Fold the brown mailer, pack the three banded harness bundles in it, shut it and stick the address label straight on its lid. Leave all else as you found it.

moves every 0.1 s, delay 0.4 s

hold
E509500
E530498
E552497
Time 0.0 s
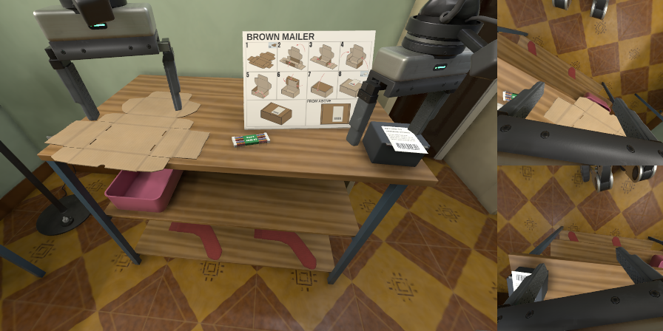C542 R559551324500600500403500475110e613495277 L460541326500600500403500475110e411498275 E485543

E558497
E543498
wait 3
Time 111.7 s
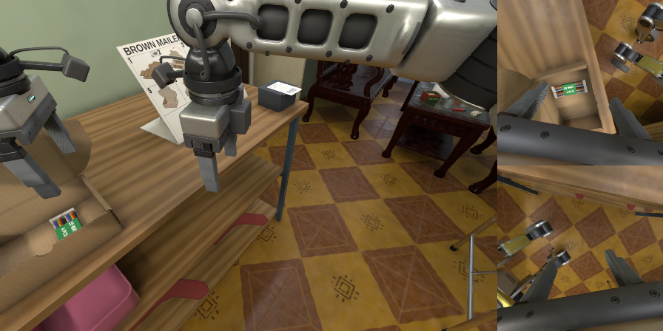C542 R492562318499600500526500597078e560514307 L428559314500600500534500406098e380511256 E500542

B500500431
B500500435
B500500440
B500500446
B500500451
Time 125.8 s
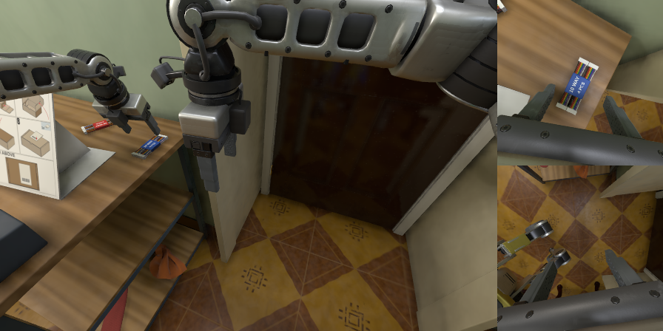C542 R492562318500600500526500597078e563514305 L426586385504593538599500488078e407522295 E500542

L500518503
L500512502
L501506501
hold
hold
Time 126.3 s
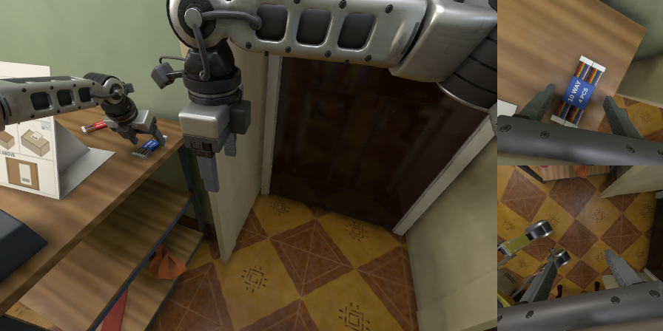C542 R492562318500600500526500597078e563514305 L426598387504593537599500488078e410529298 E500542

L500500500500500500461
hold
hold
hold
L500497500
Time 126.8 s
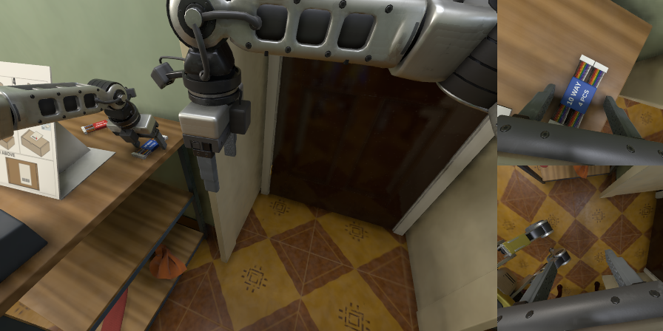C542 R492562318500600500526500597078e563514305 L426601388504593537599500488074e411531299 E500542

L499482497
L499465494500500500490e490477493
L499458493e491473492
L499462493
L499477496
hold
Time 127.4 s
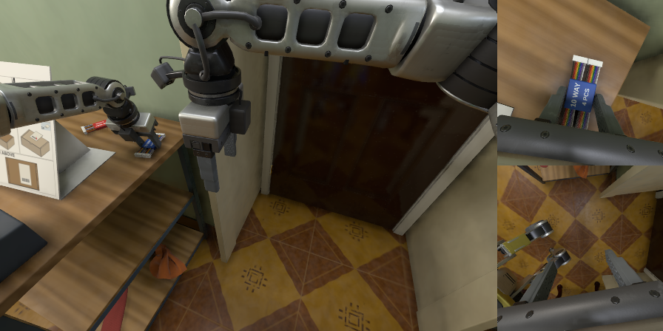C542 R492562318500600500526500597078e563514305 L426600387504593537599500488045e410529298 E500542

L500500500
hold
L501498496500501500500
L502490480498507502500
L504481462496513503500
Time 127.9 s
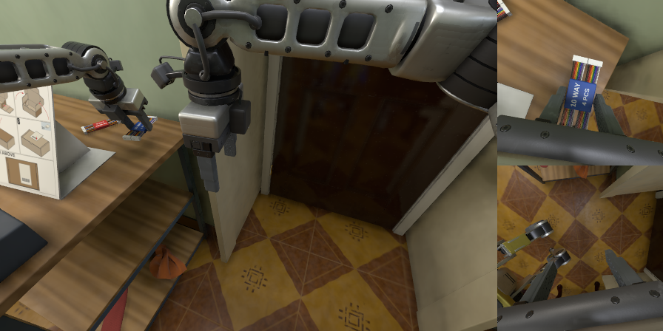C542 R492562318500600500526500597078e563514305 L426583385504593537599500488045e407520295 E500542

L505476453495516503500
L504477451494517504500
L504479451494517504500
L504480450494518504500
L503481447492523505500e483492474
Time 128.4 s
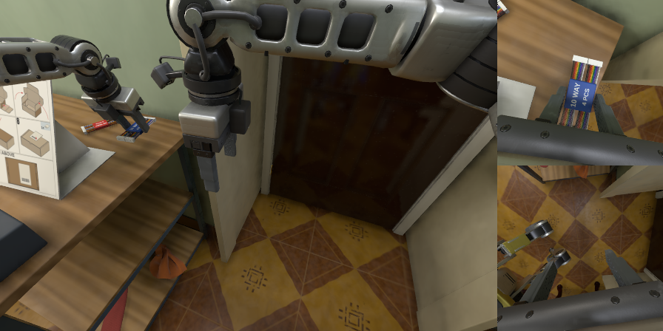C542 R492562318500600500526500597078e563514305 L427579376506594535598502478045e401516289 E500542

L503483444491528506500e485493475
L502485442490530507500e486497476
L501486442490531507500e488500478
L501487442490531507500e489501479
L501488445490529507500e491501482
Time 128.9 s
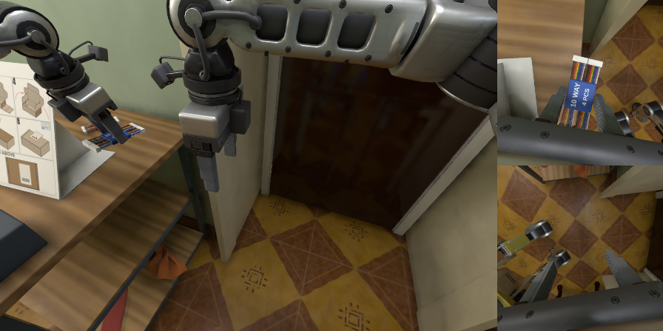C542 R492562318500600500526500597078e563514305 L429567348508597522583506445045e389510274 E500542

L500492466493519504500
L500497488
hold
hold
hold
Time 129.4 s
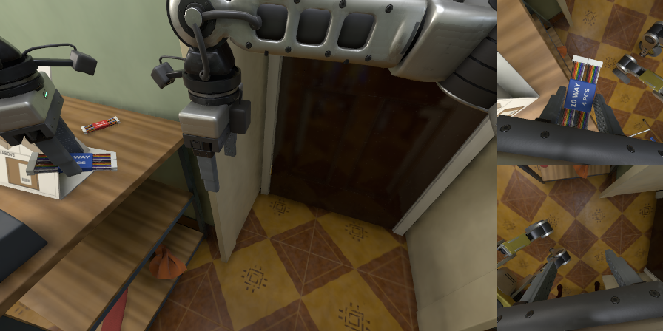C542 R492562318500600500526500597078e563514305 L429560317501600503540502408045e382510262 E500542

R500496500e500496500 L500497500e500496500
R500490500e500490500 L500490500e500489500
R500484500e500484500 L500483500e500483500
R500479500e500480500 L500479500e500480500
R500474500e499476499 L500474500e501478500
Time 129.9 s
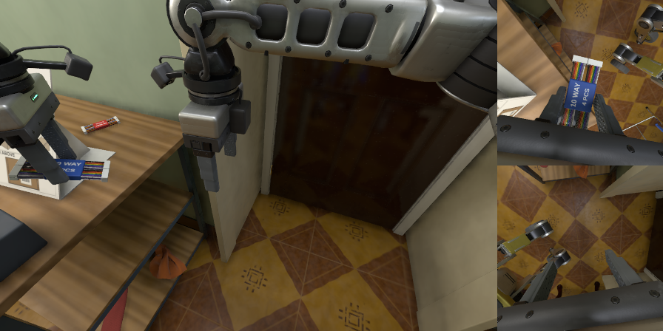C542 R492562318500600500526500597078e563514305 L429559314500600500534500406045e381510261 E500542

R500476500e499478499 L500476500e501479500
R500482499e500482500 L500481500e500482501
R500481500e500481500 L500481501e500481501
R500481500e500481500 L500481500e500480500
R500481500e500481500 L500481500e500480500
